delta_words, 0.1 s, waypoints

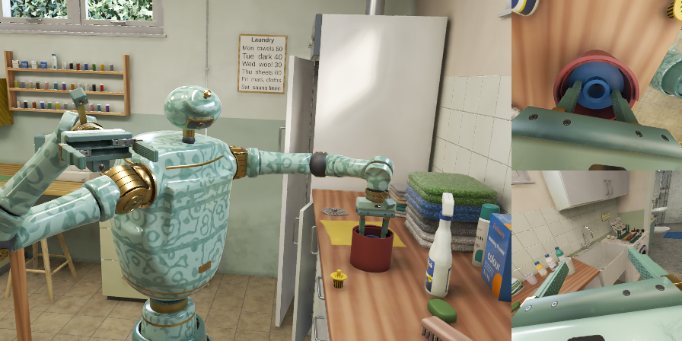R -219 135 672, 64 7 -77, -77 -1 -64, 110. L 379 468 1226, -1 100 -1, -100 -1 8, 55. Base. Camera 558, 1 22 98, 100 -4 0

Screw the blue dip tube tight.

R right 0 L right 0 ccw 36 B500500500
